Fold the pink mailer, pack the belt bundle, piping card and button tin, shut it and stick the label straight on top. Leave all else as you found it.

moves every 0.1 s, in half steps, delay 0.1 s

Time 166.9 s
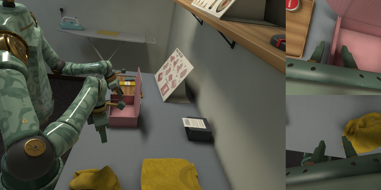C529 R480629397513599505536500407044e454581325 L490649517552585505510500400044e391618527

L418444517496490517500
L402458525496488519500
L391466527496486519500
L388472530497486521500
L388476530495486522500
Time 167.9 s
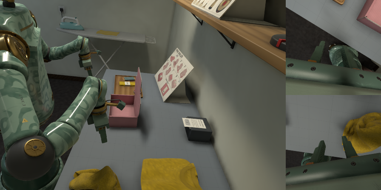C529 R480629397513599505536500407044e454581325 L437631530521598506533499406044e366608548

L450490511498494511500
L477496505
hold
hold
hold
hold
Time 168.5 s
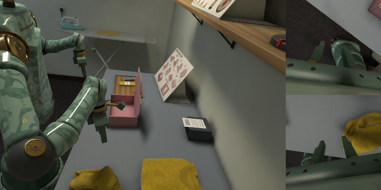C529 R480629397513599505536500407044e454581325 L429629532514599506536500407044e358599556

hold
L498500501
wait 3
B499502498
B497508493
B495516486
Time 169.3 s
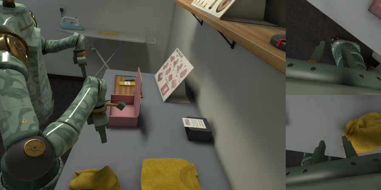C529 R480630397513599505535500406044e453581325 L429629532514599506536500407044e358599556

B493525479
B491533473
B489539467
R498498501 B488542464
B487545462
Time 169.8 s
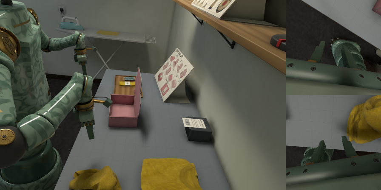C529 R466629401513599504526500404044e435581331 L428629541515599504527500404044e359599569

B487545462
B487543463
B488540466
B490534471
B492527477
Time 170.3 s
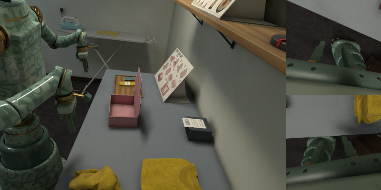C529 R447629409514599502514500401044e407581343 L428629552515599502514500401044e364599589

B494519484
B496511491
hold
hold
hold
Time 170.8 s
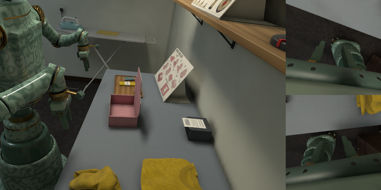C529 R441629412514599502509500400044e397581349 L428629556515599501510500401044e366599597

hold
hold
hold
hold
R500506500e505494497 L500506500e509466528
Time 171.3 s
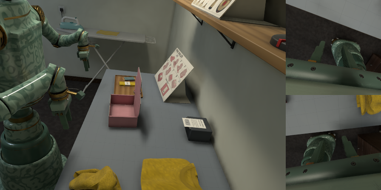C529 R442629412514599502510500400044e397581349 L428629556515599502510500401044e366599597

R500520500e513490491 L500520500e522428560
R500536500e517498489 L499536503e527426564
R500546500e515512490 L499546503498500501500e524454544
R500546500e513520494 L498546501e518480529
R499538498e511522495 L497538499e516492521
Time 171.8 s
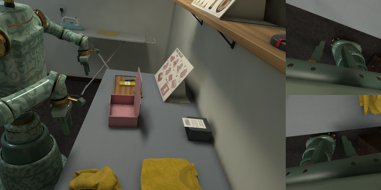C529 R442638412514599501510500400044e400582347 L428637556515599502510501401044e371588608

R497524499e508514495 L497522499e511494514
R498508501e505502497 Le505490508
hold
hold
hold
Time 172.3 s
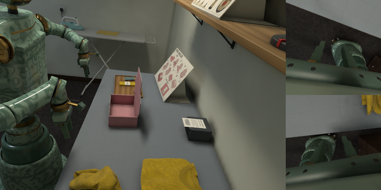C529 R442642412514599502510500400044e402584346 L428641556515599501510500400044e374586611

hold
L523502509501498497528
L545502518501498494500
L572504530501498494500
L589506538502498492500
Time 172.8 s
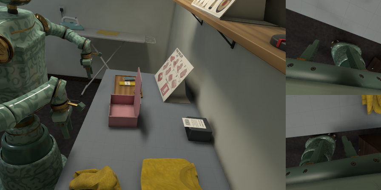C529 R442642412514599502510500400044e401584346 L434642558517599502511500401072e375587610

L597506542501498490500
L598504544501498487500
L597504542501500487500
L594504542502500489500
L581502536502498489500
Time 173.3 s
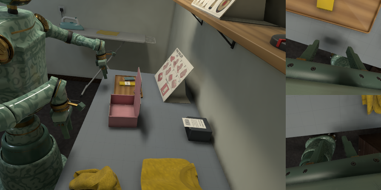C529 R442642412514599502510500400044e401584346 L460644569525597502512500401072e383593606

L567502530501498490500
L571502533501498490500
L583504537502498489500
L593504540502498489500
L591506541502498489500
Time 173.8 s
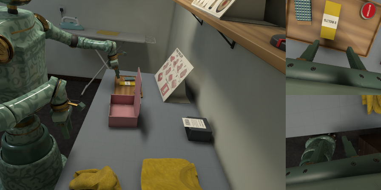C529 R442642412514599502510500400044e401584346 L480645578532595504513499401072e393598600

L574504533502498489500
L551502524
L528498513
L509498506502500496500
L501498502
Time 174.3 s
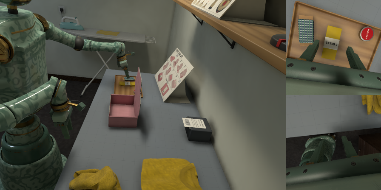C529 R442642412514599502510500400044e401584346 L495646584537593505514499401072e403599593

hold
hold
hold
L500516500
L499536503
L502552503
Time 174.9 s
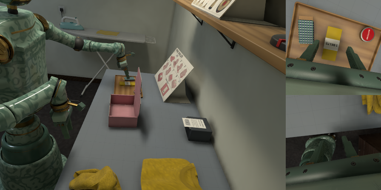C529 R442642412514599502510500400044e401584346 L495648584538592505514500401072e402600593

L502556503
L501548502
L500536500
L498530501
L498526501
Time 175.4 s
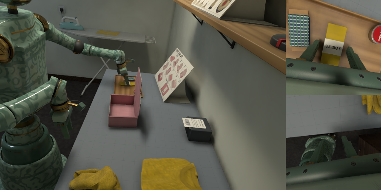C529 R442642412514599502510500400044e401584346 L495660585538593505514500401072e402604590

hold
L499504498
hold
hold
L500498500500500500460
L500498500500500500460
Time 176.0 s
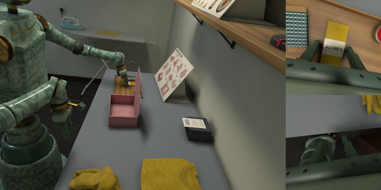C529 R442642412514599502510500400044e401584346 L495663585538592505514500401072e402606589

L500500500500500500460
L500500500500500500490
L500500500500500500490
L500500500500500500490
L500496500
L499478498
L497456492
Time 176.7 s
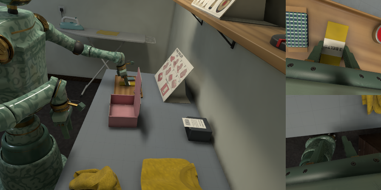C529 R442642412514599502510500400044e401584346 L495663585538592506514500401050e402606589

L491446468
L483450437
L478458412
L478464400
L478466393
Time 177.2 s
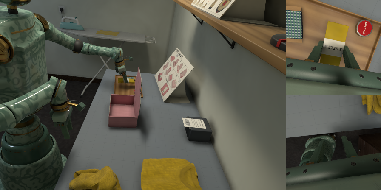C529 R442642412514599502510500400044e401584346 L492651573538592506514500401050e402604591

L478468393498502501500
L480470392
L484472391
L488474389500502500500
L491476387
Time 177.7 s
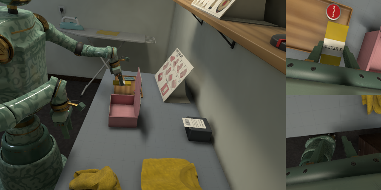C529 R442642412514599501510500400044e401584346 L487643546538592505514500401050e408606584

L495478389
L500482390
L506486389500502500500
L513492387
L516496389
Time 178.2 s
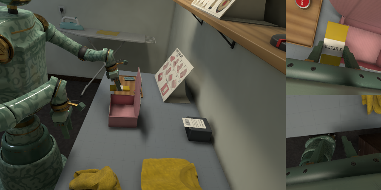C529 R442642412514599501510500400044e402584346 L486638516538592505513500401050e420607567

L521498396
L522502412497502499500
L520504425
L525506424499502498500
L530510414
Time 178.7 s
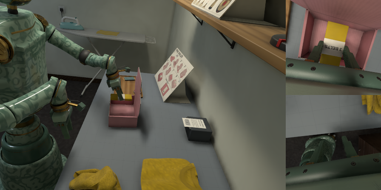C529 R442642412514599501510500400044e402584346 L491639491537593504512500401050e428605545

L527510420
L520506442499502498500
L510502472
R498498501 L505500492
hold
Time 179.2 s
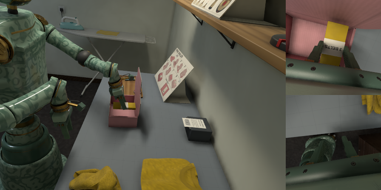C529 R442642411514599502510500400044e402584346 L497641474538593504511500401050e431600528

hold
L498522501
L498546501
L500566500
L500574500
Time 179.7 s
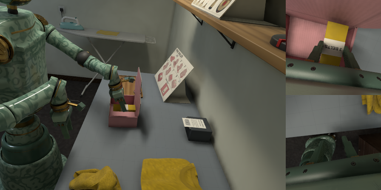C529 R442642411514599502510500400044e401584346 L497645474538593504511500401050e430602528

L498568501
L498556501
L498542501
L500530500
L500516500
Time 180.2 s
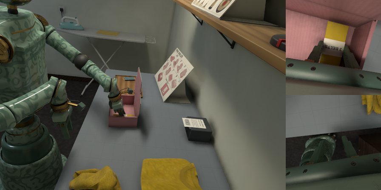C529 R442642411514599502510500400044e401584346 L497662474538593504511500401050e427606526

hold
hold
L498502501500500500510
L498502501500500500508
hold
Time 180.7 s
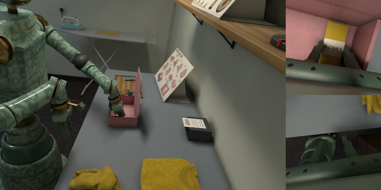C529 R442642411514599502510500400044e401584346 L497664474538593504511500401061e427606525

hold
L500494500
L500474500
L500450500e513488516
L498428501e516482518
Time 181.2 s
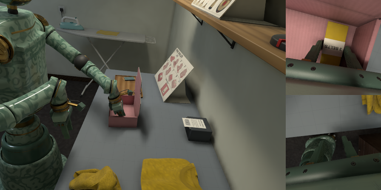C529 R442642411514599502510500400044e401584346 L497662474538593504511500401058e427606525

L499418506
L495424529
L493440559500498500500
L490460588500494500500
L490474602
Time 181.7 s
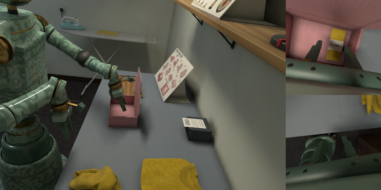C529 R442642411514599502510500400044e401584346 L496644480538592504511499401058e430604534

L489484605501494502500
L492488601501494502500
L494492590
L493494578501496502500e484496560
L493496585501494502500
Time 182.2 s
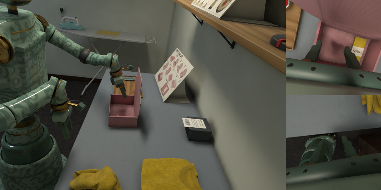C529 R442642412514599502510500400044e401584346 L494639505538592505515499401058e426606554

L494496597500494500500
L494498609500494500500
L495498610
L494502609501496502500
L495504610500494500500
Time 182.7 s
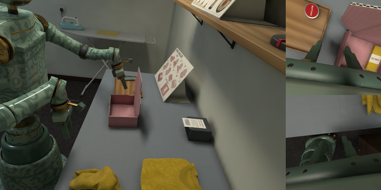C529 R442642412514599502510500400044e401584346 L493639531538592507520499402058e418605573

L495506610500494500500
L495506610500494500500
L496508608500494500500
L496510608
L497510609500496500500
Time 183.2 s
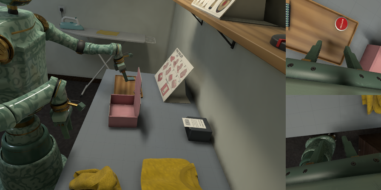C529 R442642412514599502510500400044e401584346 L492640560537592509525499403058e408603587

L497510609500494500500
L495510610502494499500
L496510608502494499500
L496512608
L497512602500496500500
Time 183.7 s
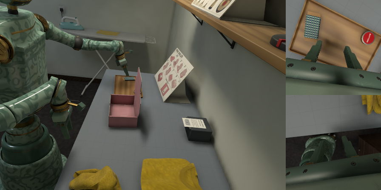C529 R442642412514599502510500400044e401584346 L492643589537592510529499404058e400599595

L497510583500496500500
L498504559
L499502532502498499500
hold
hold
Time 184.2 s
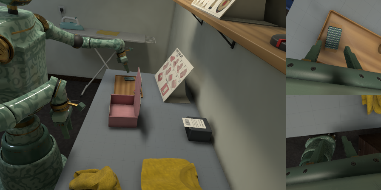C529 R442642412514599502510500400044e401584346 L492646608536592511531499405058e399597597

hold
hold
hold
L499498498
hold
hold
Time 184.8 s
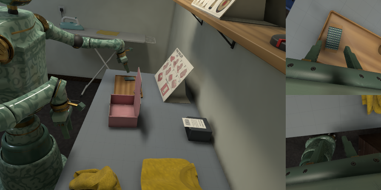C529 R442642412514599502510500400044e401584346 L492646607537592511531499405058e399597597

hold
L499516498
L497534499
L496550498
L496556498
L498550497
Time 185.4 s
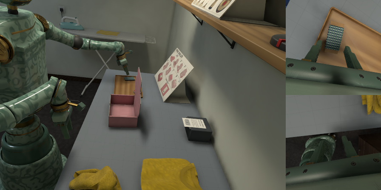C529 R442642412514599502510500400044e401584346 L491652607536592511531499405058e399599596

L499538498
L500530500
L497526499
L497516499
hold
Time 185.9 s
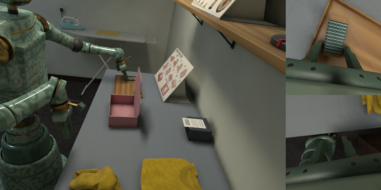C529 R442642412514599502510500400044e401584346 L491663607536592511531499405058e399603593

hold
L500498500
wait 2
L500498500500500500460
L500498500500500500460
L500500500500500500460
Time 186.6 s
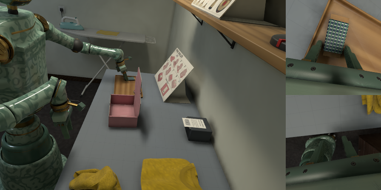C529 R442642412514599502510500400044e401584346 L491663607537592512531499405057e399603593

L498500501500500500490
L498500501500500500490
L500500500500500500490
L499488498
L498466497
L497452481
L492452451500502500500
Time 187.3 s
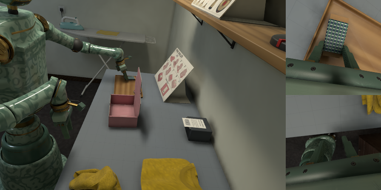C529 R442642412514599502510500400044e401584346 L491660607537592512531499405048e399602594

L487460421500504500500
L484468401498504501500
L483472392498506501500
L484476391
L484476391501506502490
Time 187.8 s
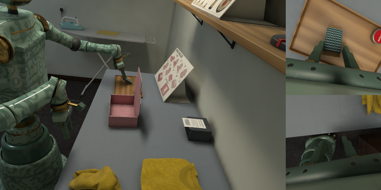C529 R442642412514599502510500400044e401584346 L488650587537592511529499404049e396602596

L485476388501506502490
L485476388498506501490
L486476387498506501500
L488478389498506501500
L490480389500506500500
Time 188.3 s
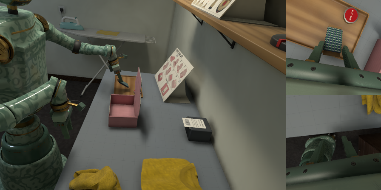C529 R442642412514599501510500400044e401584346 L483644558537592509524500403048e402605590

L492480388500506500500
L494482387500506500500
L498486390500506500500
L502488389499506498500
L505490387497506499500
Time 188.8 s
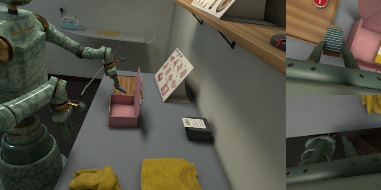C529 R442642411514599501510500400044e401584346 L481639529538592507519500402048e413608576

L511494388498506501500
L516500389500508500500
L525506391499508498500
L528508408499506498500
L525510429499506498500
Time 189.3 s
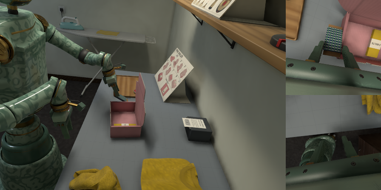C529 R442642411514599501510500400044e402584346 L485639500538593505513500401048e425608554

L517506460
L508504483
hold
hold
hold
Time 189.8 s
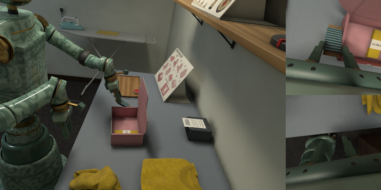C529 R442642412514599502510500400044e401584346 L489641489538592504511500401048e427607545

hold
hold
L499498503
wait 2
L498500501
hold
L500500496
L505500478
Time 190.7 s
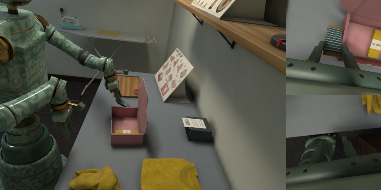C529 R442642411514599502510500400044e401584346 L489641490538592504511500401048e427607546

L509502456
L515502428500498500500
L518502410
L520504402
L520506402499498498500
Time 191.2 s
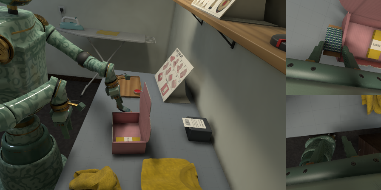C529 R442642411514599501510500400044e401584346 L492642473537593505512500401048e430604532

L517516413
L514530426
L507552455
L501568483
L498580501
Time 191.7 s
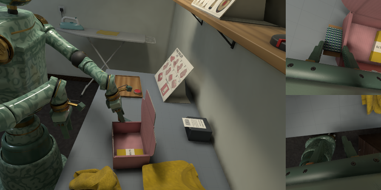C529 R441642412514599501510500400044e402584346 L496648456539592505514499401048e429595509

L506504498500500500500
L509506496502502503500 B500500500
B500500500
L506506498503498501500
hold
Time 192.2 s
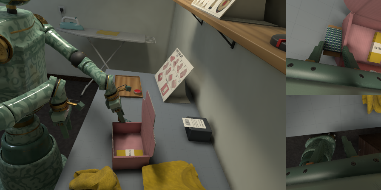C529 R441642412514599501510500400044e401584346 L496648455541591502514496401048e428597510

L504506500
hold
hold
hold
L495504518
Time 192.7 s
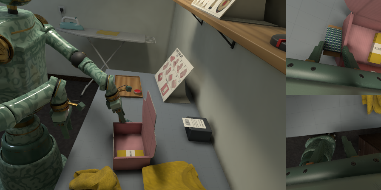C529 R441642412514599502510500400044e401584346 L497648455541591503515497401048e428596509

L490504533
L488508544
L486516540
L483526537
L484540534504500502500
